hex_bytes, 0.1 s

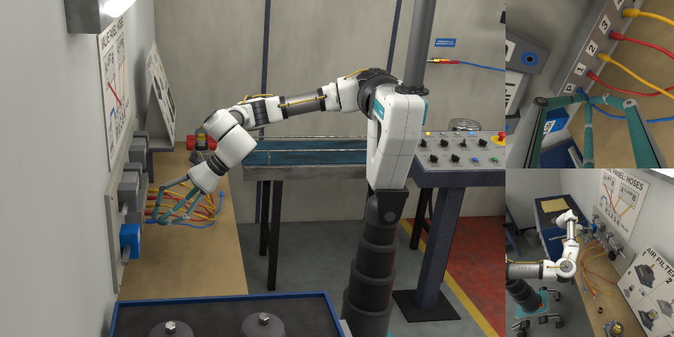R -219 661 1111, -69 72 -9, 72 69 9, 7, tips 0 -18 200, 6 1 197, -7 1 198. Base. Camera 1656, 2 41 91, 100 -4 0

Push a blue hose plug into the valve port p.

8007FC805800800800EE7800800800800800800800800800800800800
